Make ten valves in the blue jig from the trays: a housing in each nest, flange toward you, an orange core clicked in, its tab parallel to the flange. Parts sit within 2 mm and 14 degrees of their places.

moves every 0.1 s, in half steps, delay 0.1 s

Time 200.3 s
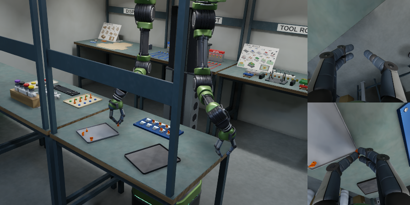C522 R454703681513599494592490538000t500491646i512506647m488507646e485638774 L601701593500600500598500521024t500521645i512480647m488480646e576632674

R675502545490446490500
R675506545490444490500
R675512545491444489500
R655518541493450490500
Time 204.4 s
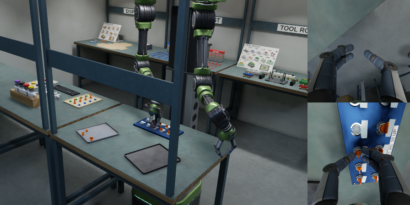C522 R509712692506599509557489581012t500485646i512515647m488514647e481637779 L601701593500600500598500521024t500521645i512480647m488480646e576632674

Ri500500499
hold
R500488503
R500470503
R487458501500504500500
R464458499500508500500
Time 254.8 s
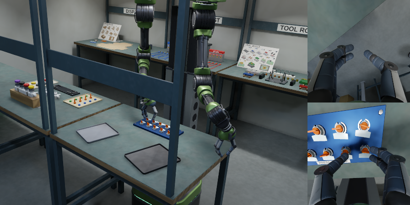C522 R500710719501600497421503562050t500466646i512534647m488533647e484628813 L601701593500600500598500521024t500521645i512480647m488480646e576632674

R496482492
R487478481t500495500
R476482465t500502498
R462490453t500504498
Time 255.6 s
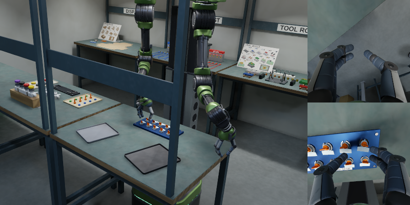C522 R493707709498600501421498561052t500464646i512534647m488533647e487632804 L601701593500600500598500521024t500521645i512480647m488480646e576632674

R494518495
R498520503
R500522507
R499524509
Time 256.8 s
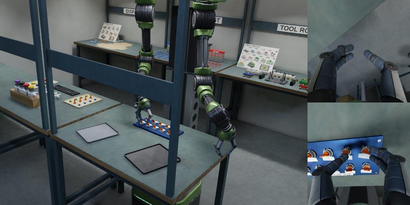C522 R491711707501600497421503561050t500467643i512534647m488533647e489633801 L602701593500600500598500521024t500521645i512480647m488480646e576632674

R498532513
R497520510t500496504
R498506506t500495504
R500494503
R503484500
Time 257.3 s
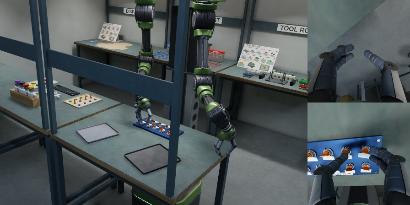C522 R491711707502600497421503561051t500466645i512534647m488533647e489633801 L601701593500600500598500521024t500521645i512480647m488480646e576632674

R514480491
R526478482t500498500
R540484472t500502498
R550492465
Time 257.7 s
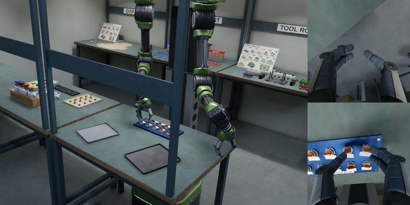C522 R492708706499600500421499561055t500462648i512534647m488533647e487633800 L601701593500600500598500521024t500521645i512480647m488480646e576632674

R550500465t500503498
R544506470
R527510480
R513516492
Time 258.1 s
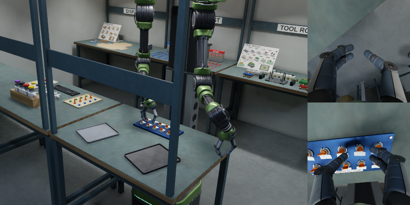C522 R499707700498600501421498561052t500465646i512534647m488533647e483635794 L601701593500600500598500521024t500521645i512480647m488480646e576632674

R504518501
R498522506
R499524509
R496530512t500499500
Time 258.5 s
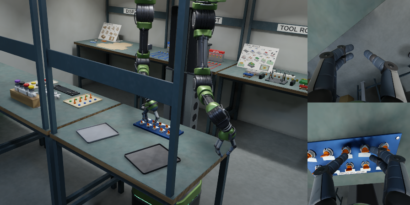C522 R502709698498600501421498561051t500466645i512534647m488533647e483635793 L601701593500600500598500521024t500521645i512480647m488480646e576632674

R495536514
R493542517t500496502
R493542517t500496502
Rt500495503
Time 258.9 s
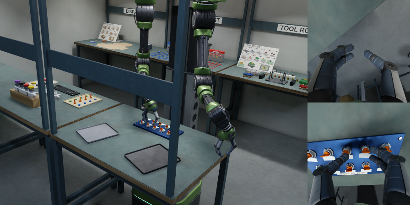C522 R502710698501600498421502561049t500468643i512534647m488533647e483635794 L601701593500600500598500521024t500521645i512480647m488480646e576632674

R494536515t500495503
hold
Rt500495504
hold
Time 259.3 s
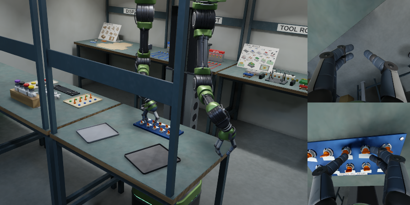C522 R502711698502600497421504561050t500466644i512534647m488534647e484635794 L601701593500600500598500521024t500521645i512480647m488480646e576632674

Rt500495504
R496526512
R498512506
R500498503t500495504
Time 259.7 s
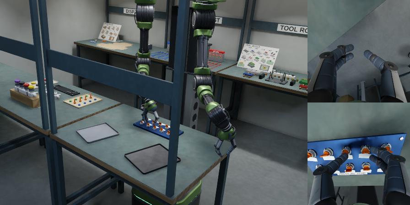C522 R502711698502600496421504561051t500466645i512534647m488534647e484635795 L601701593500600500598500521024t500521645i512480647m488480646e576632674

R502486501t500495503
R509480509t500495502
R516478522t500496500
R528482540t500502498
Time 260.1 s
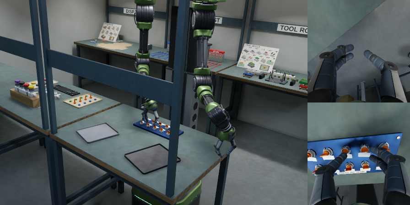C522 R502709698500600500421500561054t500462648i512534647m488534647e483635794 L601701593500600500598500521024t500521645i512480647m488480646e576632674

R539490555t500504498
R540500557t500504498
R537506551
R526510536t500501499
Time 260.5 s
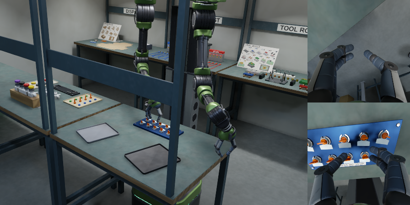C522 R508707706498600501421498561053t500464647i512534647m488534647e479633799 L601701593500600500598500521024t500521645i512480647m488480646e576632674

R515514521
R505518511
R500520507
R497524508
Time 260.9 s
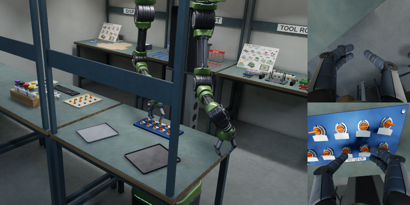C522 R511708710498600501421498561051t500465646i512534647m488534647e477633801 L601701593500600500598500521024t500521645i512480647m488480646e576632674

R495528511
R495536514
R493542517t500497501
R493542517t500496502
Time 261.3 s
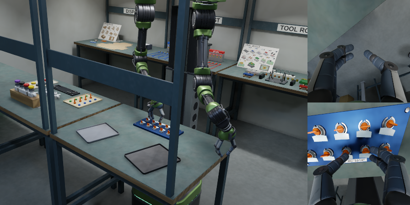C522 R511710710500600499421501561049t500468644i512534647m488534647e477632802 L601701593500600500598500521024t500521645i512480647m488480646e576632674

R491542516t500495503
R491540516t500494504
hold
Rt500493505
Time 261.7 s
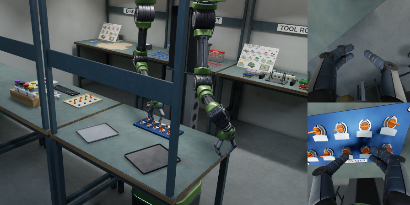C522 R511711710502600496421504561049t500468643i512534647m488534647e477632803 L601701593500600500598500521024t500521645i512480647m488480646e576632674

hold
Rt500492505
R492544514
R492542514
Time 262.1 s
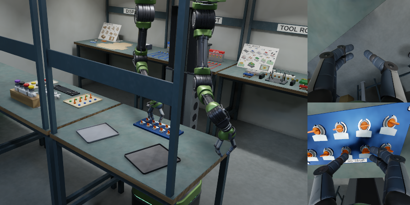C522 R511711710503600496421505561050t500467645i512534647m488534647e477632804 L601701593500600500598500521024t500521645i512480647m488480646e576632674

R492544514t500492503
hold
Rt500491503
hold
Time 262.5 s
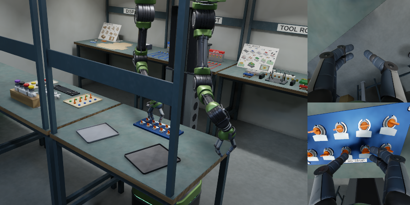C522 R511711710503600495421505561050t500466645i512534647m488534647e477632804 L601701593500600500598500521024t500521645i512480647m488480646e576632674

hold
R496530509t500491503
R498518506
R500510503
R503502500
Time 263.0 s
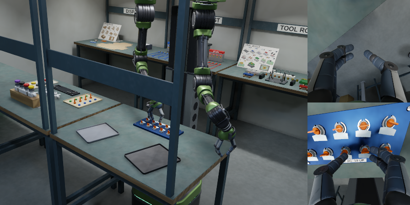C522 R511711710503600496421504561052t500465646i512534647m488534647e477632804 L601701593500600500598500521024t500521645i512480647m488480646e576632674

R503494500
R505486496t500493501
R514482491t500496500
R524480480t500502499
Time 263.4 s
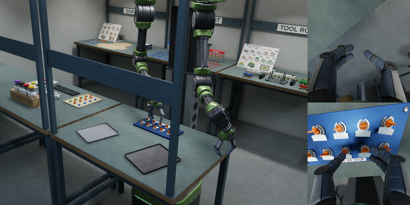C522 R511709710500600500421500561058t500458648i512534647m488534647e477632802 L601701593500600500598500521024t500521645i512480647m488480646e576632674

R540486472t500506498
R549494464t500507498
R550500465t500505498
R542506469
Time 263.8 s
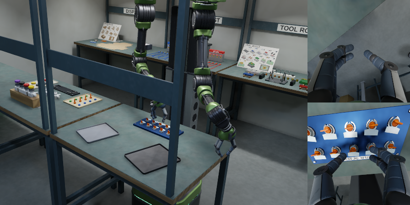C522 R516707706498600501421498561054t500462647i512534647m488534647e476634796 L601701593500600500598500521024t500521645i512480647m488480646e576632674

R529510481
R515516493
R503520502
R498524506
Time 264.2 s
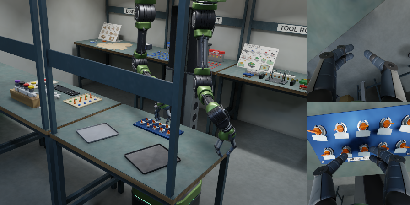C522 R522708701498600501421498561052t500465645i512534647m488534647e477636790 L601701593500600500598500521024t500521645i512480647m488480646e576632674

R494526508
R492534511
R491540516t500499501
R489546519
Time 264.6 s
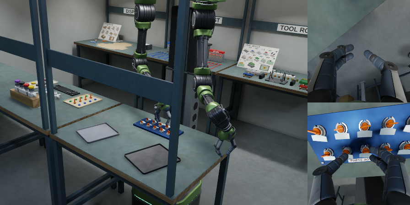C522 R522710701500600500421500561051t500466644i512534647m488534647e477635790 L601701593500600500598500521024t500521645i512480647m488480646e576632674

R489546519
R487542518t500498503
hold
hold
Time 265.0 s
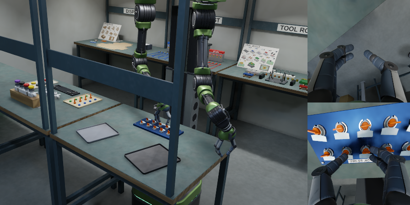C522 R522711701502600496421504561051t500465643i512534647m488534647e477635792 L601701593500600500598500521024t500521645i512480647m488480646e576632674

Rt500499504
hold
R492532511
R494518508t500499504
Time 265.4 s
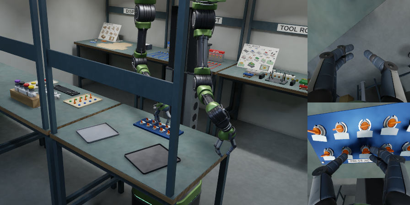C522 R522711701503600496421505561052t500465645i512534647m488534647e476635793 L601701593500600500598500521024t500521645i512480647m488480646e576632674

R498502503
R500488500
R496480492
R487478481
